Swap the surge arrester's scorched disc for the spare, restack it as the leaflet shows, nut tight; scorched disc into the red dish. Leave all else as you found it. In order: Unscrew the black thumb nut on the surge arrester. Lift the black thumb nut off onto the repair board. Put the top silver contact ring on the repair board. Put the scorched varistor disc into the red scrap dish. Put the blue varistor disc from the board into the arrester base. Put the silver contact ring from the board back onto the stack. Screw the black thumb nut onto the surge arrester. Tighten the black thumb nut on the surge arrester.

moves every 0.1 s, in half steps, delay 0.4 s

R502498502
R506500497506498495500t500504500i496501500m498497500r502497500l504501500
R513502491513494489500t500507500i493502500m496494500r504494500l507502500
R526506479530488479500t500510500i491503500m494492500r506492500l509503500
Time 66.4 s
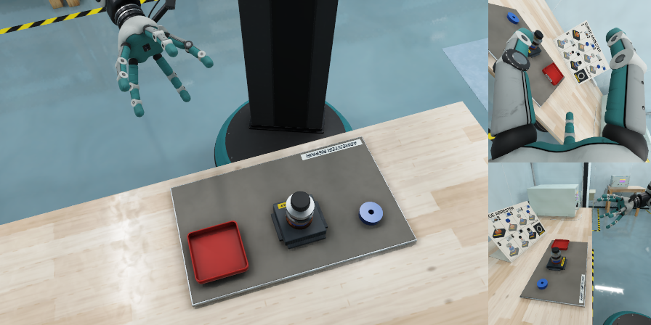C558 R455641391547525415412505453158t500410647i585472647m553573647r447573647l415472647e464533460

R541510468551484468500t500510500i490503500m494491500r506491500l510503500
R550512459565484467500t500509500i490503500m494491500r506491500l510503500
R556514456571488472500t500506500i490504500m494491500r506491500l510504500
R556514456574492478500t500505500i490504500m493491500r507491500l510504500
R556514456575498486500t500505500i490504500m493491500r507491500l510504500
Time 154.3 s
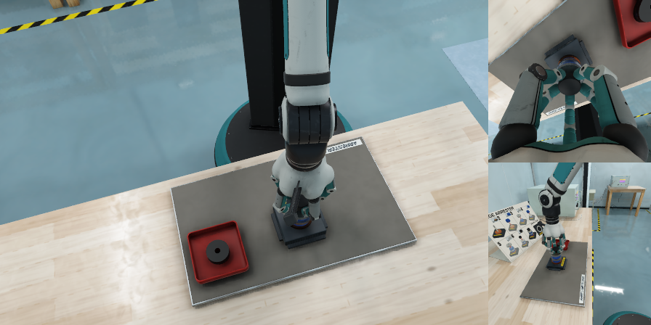C558 R517678343500600500469500595031t500475646i523492647m515518647r487519646l477493646e517543415

R500496502500494500500t500499500i500500501m500500501r500500501l500500501
R500496502500492500500i501500500m501500500r500501500l499500500
R500496502500482500500m501500500r500501500
R500498502500470500500t500500499i500499499m500500499r500500499l499500499
R498498502500448498500t500498499i500499499m501501499r499501499l498500499
R498498502500428498500t500495500i503498499m502503499r497503499l496499500
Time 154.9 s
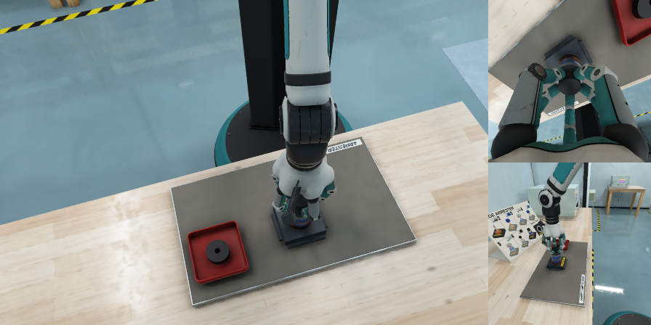C558 R517678343500600500470500595034t500474647i525492648m515519648r486520647l476493647e518543415

R498498502500410500500t500496500i503498499
R498498502500400500500t500498500m502502499r498502500
R498498502500394500500m501502500r499502501l498499500
R498498502500394500500r499501501
R498498502500394500500r499501501
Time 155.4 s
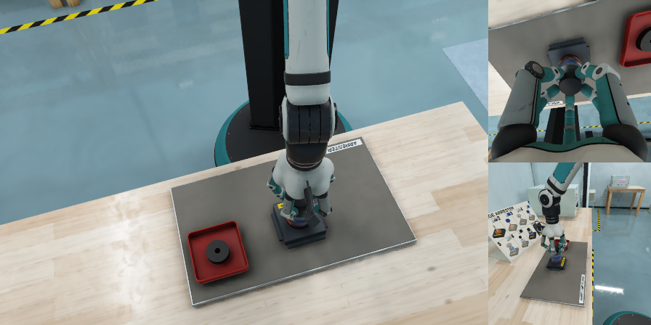C558 R518678343500600500431500572040t500470646i527491647m517522647r485522645l474492646e517543415

R498498502500394500500i500501500
R498498502500394500500m500501500
R498498502500394500500
R498498502500394500500
R498498502500394500500
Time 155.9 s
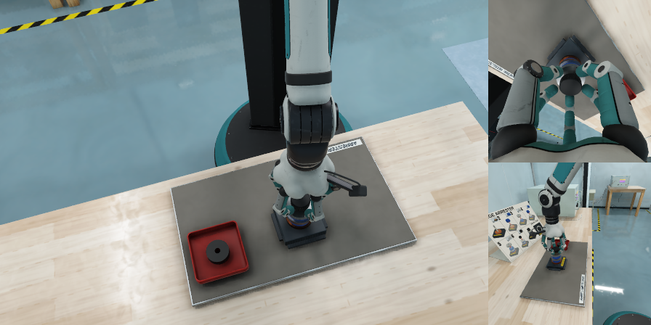C558 R518678343500600500402500482044t500469646i530490646m518524646r483524646l471491646e518543415

R498498502500394500500
R498498502500394500500
R498498502500394500500
R498498502500394500500
R498498502500394500500
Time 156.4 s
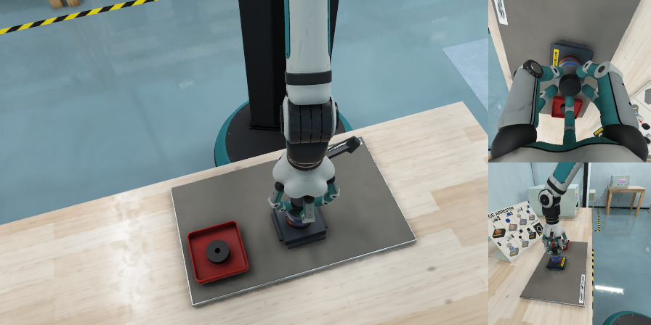C558 R517678343500600500461500408045t500469646i530491646m518525646r483524646l471491646e518543415

R498498502500394500500
R498498502500394500500
R500498502500394500500
R500498502500394500500
R498498502500394502500
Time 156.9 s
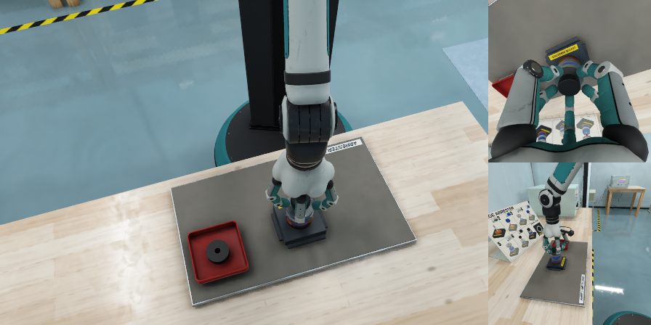C558 R517678343500600500555500417045t500469646i530491646m518525646r483524646l471491646e517543415

R498498502500394502500
R498496502500394500500
R498496502500394500500
R498498502500394500500
R498498502500400500500
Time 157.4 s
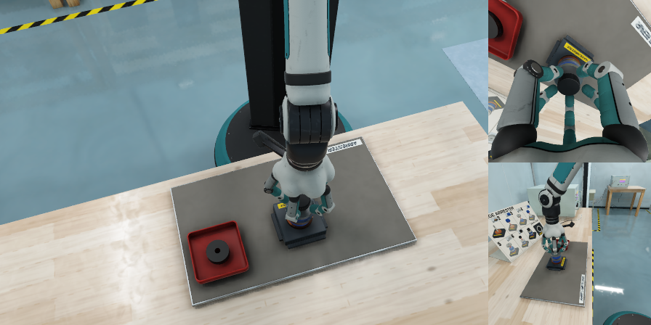C558 R517678343500600500600500500045t500469646i530491646m518525646r483524646l471491646e517543415

R498498502500410500500
R498498502500430500500
R498498502500450500500
R498498502500472500500
hold
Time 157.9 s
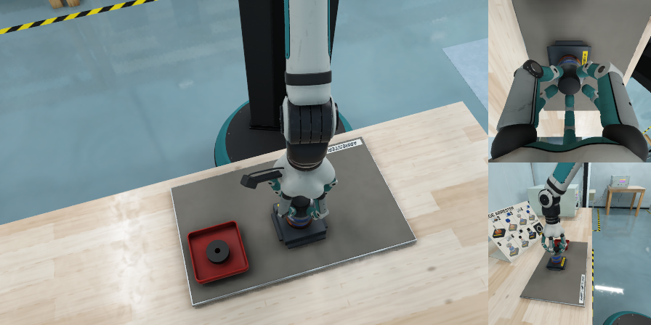C558 R517678343500600500557500582045t500469646i530491646m518525646r483524646l471491646e518543415

hold
R498498502498504498500i499500500m499500500r500499500l501500500
R498498502500506498500t500503500i496501500m497497500r502497500l504501500
R498498502500510500500t500504500i495501500m497496500r503496500l505501500
R498498502500518500500
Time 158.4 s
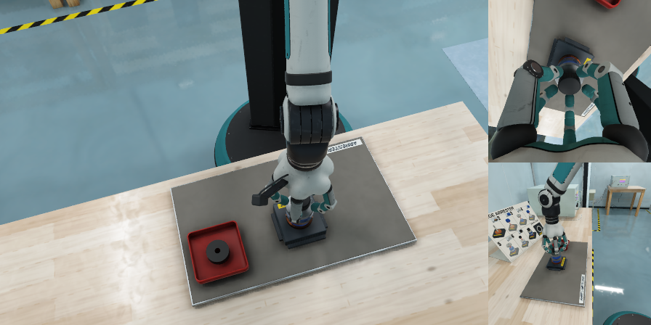C558 R517678343499600500528500596045t500469646i530491646m518525646r483524646l471491646e518543415

R500498502500536500500t500504501i495501500m497496500r503496500l505501500
R498498502500556500500t500499500i495502500m497496500r503496500l505502500
R498498502500578500500i500501500m497496500r503496500l505502500
R498498502500596500500t500504499i495502498m498497498r502497498l505501498
R498500502500604500500t500510497i488505494m493491494r507490494l512503494
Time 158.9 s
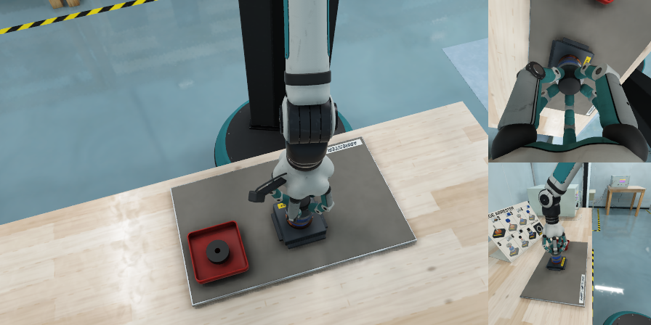C558 R517678343500600500539500592037t500473646i526491647m516521647r485521647l475492647e517543415

R498500502500604500500t500515494i481507490m489485490r511485490l519505489
R498498502500604500500t500515493i480508489m488484489r512483489l521506488
R498498504500604500500t500514493
R498496504500604500500i481507490l520505489
R498496504500604500500m489485490l519505489
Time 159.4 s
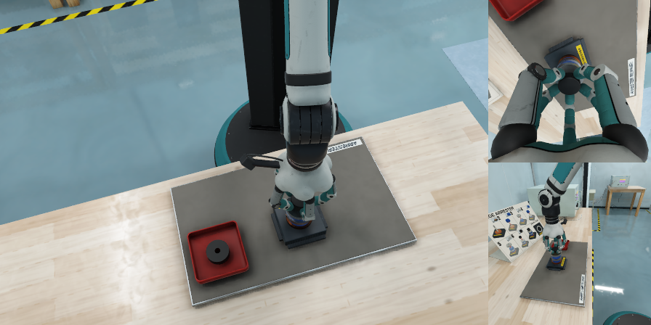C558 R518678343500600500594500535032t500474647i524491647m514519646r487519647l477493647e518543415

R498496504500606500500
R498496504498606498500
R498496504498604498500
R500496504500604500500
R500496504500604500500
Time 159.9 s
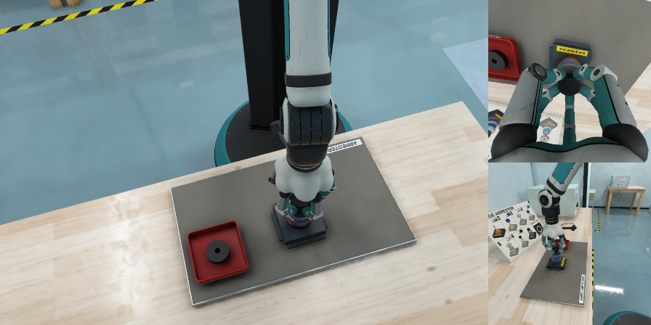C558 R517678342499600500582501443031t500475646i523492646m513519646r487519646l477494647e518543415

R500496504500604498500
R500496504500604498500
R500496504500606500500
R500496504500606500500
R500496504500604500500
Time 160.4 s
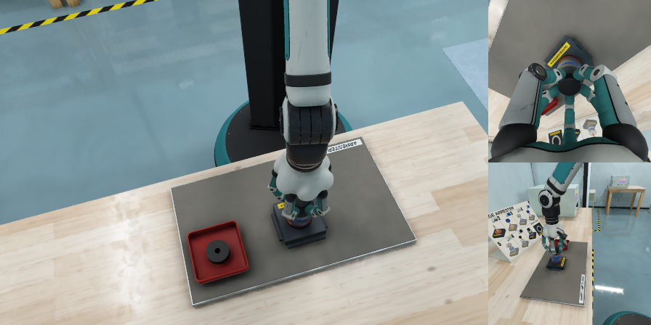C558 R517678342499600500499500400031t500476646i523492646m513519646r486519647l477494646e518543415

R500496504500604498500
R500496504500604498500
R500496504500604500500
R502496504500604500500
R502496504500604500500
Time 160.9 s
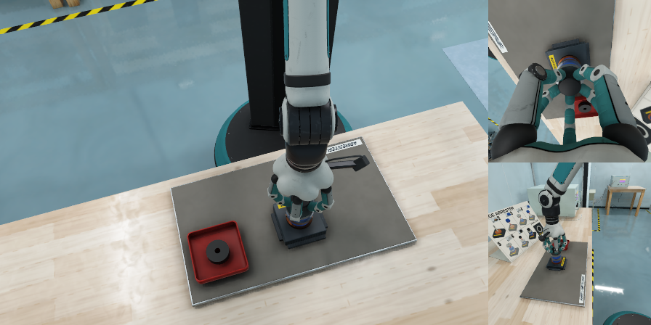C558 R517678343500600500416500445031t500476646i523492646m514519646r487519647l477494646e517543415

R500496502500606500500
R500496502500604500500
R500496502498598500500
R500496502498592500500
R500496502500574500500i482507490m488485490r512483489l518504491
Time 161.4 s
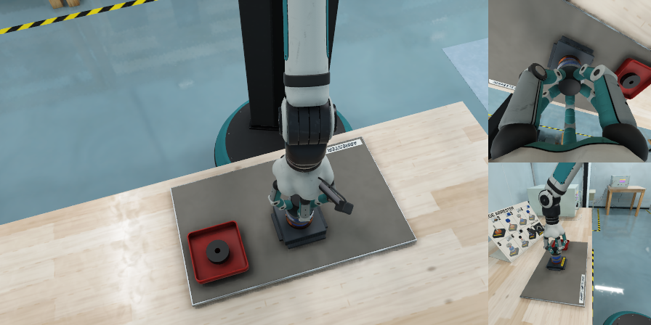C558 R517678343500600500407500538031t500476646i523492646m514519646r487519647l477495646e517543415

R500496502500552498500
R500496502500530498500
hold
hold
R500496502500498500500t500512494i483507491m489486491r510484490l516504492
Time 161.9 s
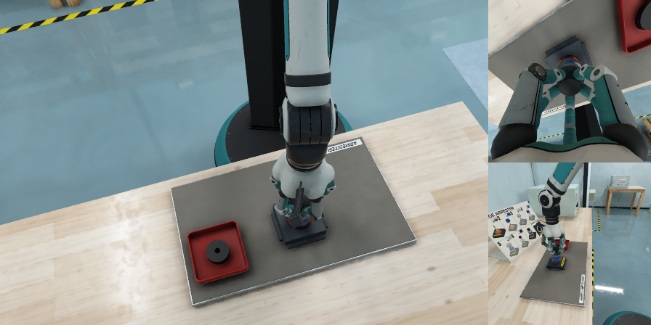C558 R517678343500600500463500593031t500476646i523492646m514519646r487519646l477495646e518543415

R500496502500496500500t500505498i492503497m495494497r505493496l508502497
R500496502500496500500t500499500i500500501m500500501r501500500l500500501
R500496502500492500500i501500500m501500500r500501500l499500500
R500498502500482500500m500500499
R498498502500470500500t500500499i500500499m500500499r500500499l499500499
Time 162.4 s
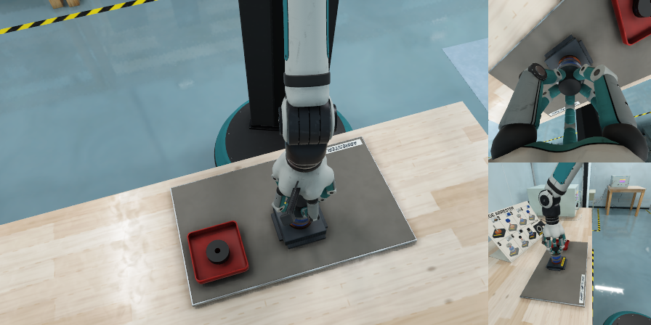C558 R517678343500600500471500596032t500476646i523492646m514519646r487519647l477494646e517543415

R498498502500448500500t500498499i501499499m501501499r499501499l498500499
R498498502500428500500t500496499i503498499m502502499r498503499l496499499
R498498502500410498500t500496500m503502499r498504500l497499500
R498498502500400498500t500499501m502502500r499502501
R498498502500394500500r498502501l498499501
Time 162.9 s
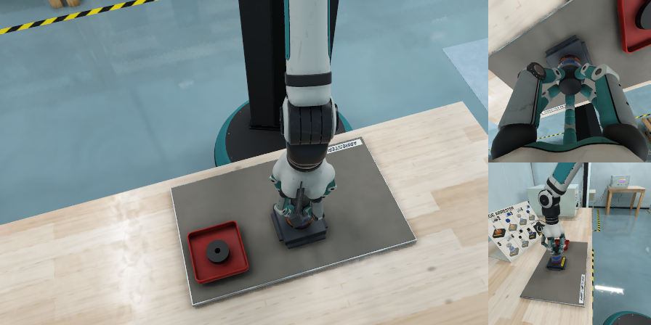C558 R517678343500600500455499589036t500474646i526492647m515522646r486521647l475494646e518543415

R498498502500394500500t500500501r498501500l499498500
R498498502500394500500l499498500
R498498502500394500500
R498498502500394500500
R498498502500394500500
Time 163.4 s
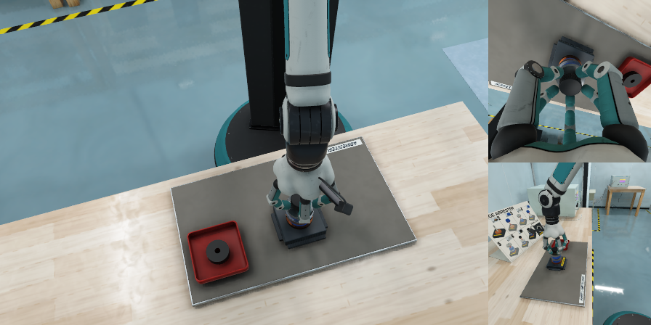C558 R518678343500600500402500521043t500471646i529491646m518524646r484524647l472493646e518543415

R498498502500394500500
R498498502500394500500
R498498502500394500500
R498498502500394500500
R498498502500394500500
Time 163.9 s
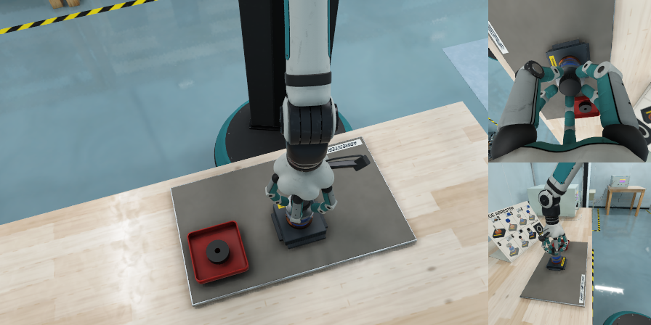C558 R517678343500600500428500430044t500470647i529490646m518524646r482525647l471491646e518543415

R498498502500394500500
R498496502500394500500
R500496502500394500500
R500498502500394500500
R498498502500394500500
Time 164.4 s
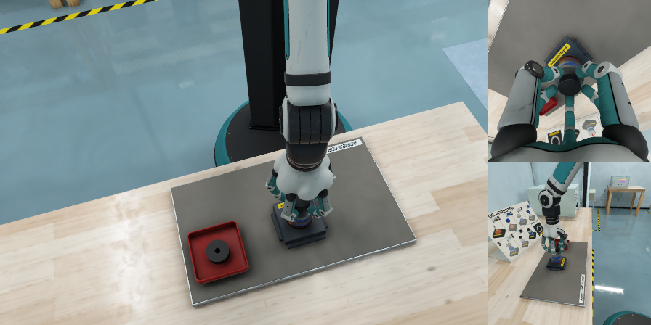C558 R517678343500600500519500402044t500470647i529490646m518524646r482525647l471491646e518543415

R498498502500394500500
R498498502500394500500
R498498502500394500500
R498498502500394500500
R498498502500394500500
